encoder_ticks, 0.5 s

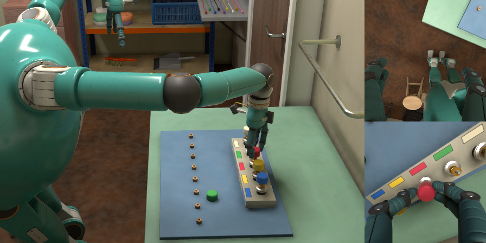R joints 102 62 -85 71 -80 80 166, 604 -299 97, 0 0 -100, 72 69 0, 27, tips 0 -23 145, 12 20 146, -12 22 146. L joints 127 86 -69 130 -55 97 -14, 323 207 313, 0 0 -100, 0 -100 0, 126, tips 0 75 145, 12 -74 147, -12 -74 147. Torso joints 430. Base. Camera -6 -1393 880, 29 82 -49, 94 -33 0
3210,2758,1076,2850,1133,2957,3936,27,0,-23,145,12,20,146,-12,22,146,3487,3031,1266,3531,1424,3157,1886,126,0,75,145,12,-74,147,-12,-74,147,430,0,0,2048

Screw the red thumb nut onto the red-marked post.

3208,2755,1080,2846,1130,2960,3856,33,0,-26,145,12,24,146,-12,25,146,3488,3031,1266,3531,1424,3157,1886,126,0,75,145,12,-74,147,-12,-74,147,430,0,0,2048
